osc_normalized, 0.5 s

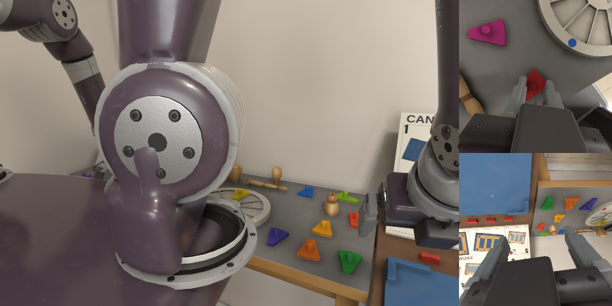R 269 -411 159, 65 6 -76, -10 100 -1, 94. L 455 164 40, 27 -30 -91, -75 -67 1, 31. Base. Camera -139 -314 383, 89 36 -29, 37 -93 -2

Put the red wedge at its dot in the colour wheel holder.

[0.001, 0.001, 0.000, 0.000, 0.000, 0.000, -1.00, -0.002, 0.000, -0.070, 0.000, 0.000, 0.000, 0.35, 0.000, 0.000, 0.000]
